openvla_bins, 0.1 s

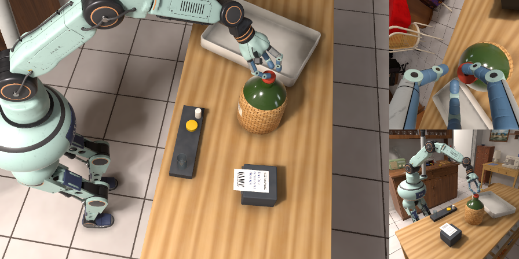R 245 -192 1345, 61 55 57, -72 8 69, 27, tips 0 -20 147, 19 12 148, -18 12 147. Base. Camera 1381, 0 -49 -87

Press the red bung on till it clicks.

129 129 127 128 128 128 50 128 128 128 128 128 128 128 128 128 128 128 128
